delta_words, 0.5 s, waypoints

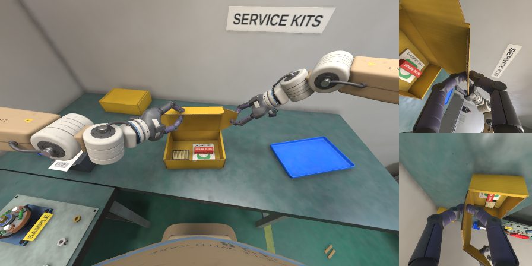R 140 374 410, -59 77 25, -13 21 -97, 0, tips 0 -7 145, 0 7 146. L -62 296 348, 57 31 76, 0 -93 37, 0, tips 0 13 146, 0 -1 144. Base. Head 0 48. Camera 1330, 0 75 67, 100 0 0

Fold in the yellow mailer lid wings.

R left 1 up 1 tipaway 0t500516492i500476487 L left 4 down 32 away 8 tipaway 24 cw 5 tipright 1t500482492i500518489 B500500500
